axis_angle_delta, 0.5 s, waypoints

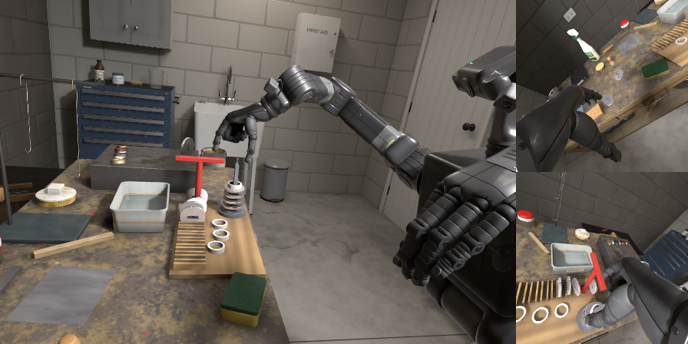R 571 -247 192, 20 12 -97, 82 -56 10, 54, tips 15 -1 125, 15 93 126, 7 44 74, -9 40 66, -21 39 60. L 381 281 238, 0 0 -100, -100 0 0, 96, tips 15 12 123, 21 -106 124, 4 -106 125, -13 -107 122, -28 -104 102. Base. Camera 657 542 411, -19 -93 -32, -98 16 12

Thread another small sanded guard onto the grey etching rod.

right position: 3.6 4.1 -2.1; rotation: -0.73 0.31 0.60 30.5; thumb: 0.0 -0.1 0.0; index: 0.0 -0.1 0.0; middle: 0.0 0.0 0.0; ring: 0.0 -0.1 0.0; little: 0.0 0.1 -0.1
left position: 0.0 0.0 0.0
base: 0.0 0.0 0.0
